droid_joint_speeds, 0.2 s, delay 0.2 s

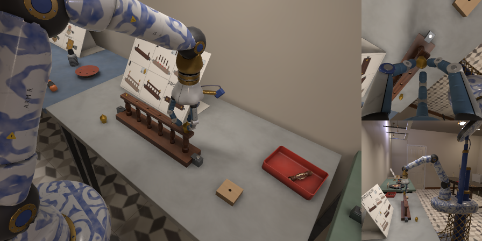R joints -23 27 -28 95 14 62 160, 532 13 155, 0 0 -100, -98 -18 0, 26, tips 0 -22 146, 20 10 146, -15 12 146. Torso joints 479. Base. Camera 128 -358 616, 55 54 -64, 72 -70 3

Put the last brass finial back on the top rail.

[-0.14, -0.50, 0.33, 0.55, -0.29, -0.62, -1.31, 0.72, 0.000, 0.002, 0.006, 0.000, 0.000, 0.000, -0.005, -0.004, 0.004, 0.000, 0.000, 0.000, 0.00]
